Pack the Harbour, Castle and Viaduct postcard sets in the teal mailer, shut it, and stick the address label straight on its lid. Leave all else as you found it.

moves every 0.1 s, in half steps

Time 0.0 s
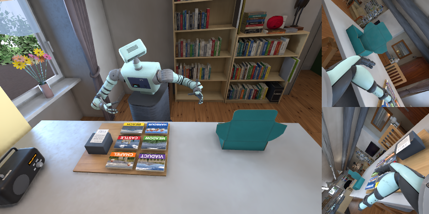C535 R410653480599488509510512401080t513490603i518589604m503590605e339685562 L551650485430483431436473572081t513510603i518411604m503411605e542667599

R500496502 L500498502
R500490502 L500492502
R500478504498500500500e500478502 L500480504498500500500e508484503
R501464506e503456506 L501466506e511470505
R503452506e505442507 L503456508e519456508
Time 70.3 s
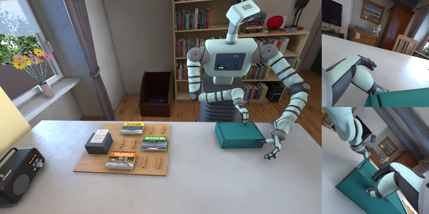C535 R620669434496589454493454412028t513521604i518560605m503562605e557657506 L623676384411545495495500600070t514503604i518420605m504421605e708630459

Rt500498500m500499500
R498492500t500504499i500497499m500496499 L504496500t500494500i500505500m500506500
R498478500t501510498i500494499m500494499 L514494496t500489500i500511500m500511500
R498456498t501510498i500494499 L531486490t500488500i500512500m500512500
R497430494498500500500t500506499i500497500m500498500e516494484 L553478486t500488500i500511500m500512500
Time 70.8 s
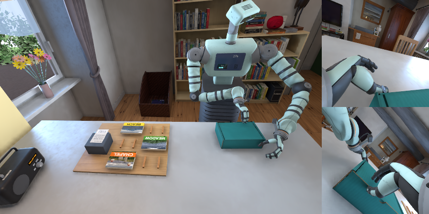C535 R619664433496589454493454412018t514526603i518556604m504557605e558657506 L627674382411545495495500600050t513492605i518430605m504430605e710628459

R478436484m500499500e500490480 L567466490500498498500t500489500i500512500m500512500
R448468468496502500500t500502500i500498500m500498500e463490480 L574450498500496496500t500490500i500512500m500512500
R427500456494504501500t499494502i500502501m500500501e436488483 L573440506500494496500t500490500i500506500m500505500
R416526453494504501500e424486489 L572438512502494496500t500497500i500505500m500504500
R416538455494502501500e421484493 L571438522502494496500t500497500
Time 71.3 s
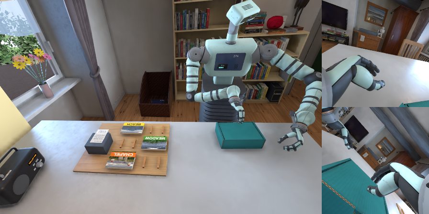C535 R605659424495587451492451413019t513524604i518556605m504557605e547654501 L647662382413548491490500600023t513479605i518443606m504444605e725613462

R416540455494502501500e425480494 L569438536500492496500t500498499i500503499
R413536462496502500500t500499500e428478500 L558442554500490496500t500492498i499506498m500503499
R408534470496502500500e428478506 L548448569501490494500t500499500i500501500m500501500
R399538475496502500500t496492501e427476514 L537456578501488494500t500495499i500503499m500502499e547450563
R391538482496502502500t492485504e426474523 L528462583501488494500t499502501i500497501m500499500e542460570
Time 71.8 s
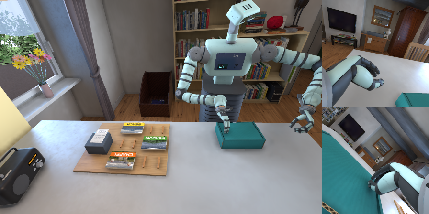C535 R582667414495584446491446416006t520538599i518557605m504557606e526648503 L664648397417553483480500598015t513474604i518448605m504446605e741598477

R386534493t490478506e427472528 L521466582501490494500e536470572
R385534501500504502500t488473508e429472534 L519472576501490494500e530474569
R386538503500504502500t486467508e436470538 L513476559501492494500e520480556
R384542503500502504500t484463508e442468539 L504484538502496496500
R381546501500504504500t482458509i500497500e450470540 L500492516
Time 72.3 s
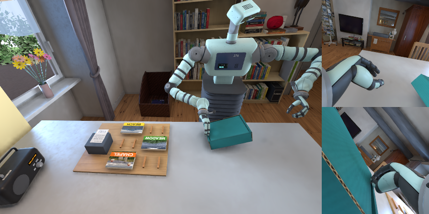C535 R554670414494583444490444418000t518545596i518558605m504557606e507639512 L670641416422557476471500596018t512476604i517446605m504446605e748591493

R385540501t483453507e458470537 L496494502500498500500
R394520506498502502500t490462499i500499500e462468535
R401506511496502502500t504502500e465468532
R401504515496502502500t509518501e470470534
R399500518496502500500i500501500e472472535
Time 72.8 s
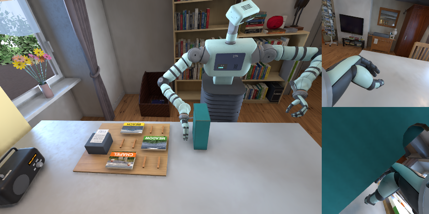C535 R523677415492582443489442419035t508509605i518556605m504557606e496630521 L669640416422557476471500596018t512476604i517446605m504446605e748590494

R398496526496502500500t505513500e474472539
R401488533496502500500e475470545
R406480541496502500500e478468551
R411474548496502500500e480470557
R415470552496502500500e484472558
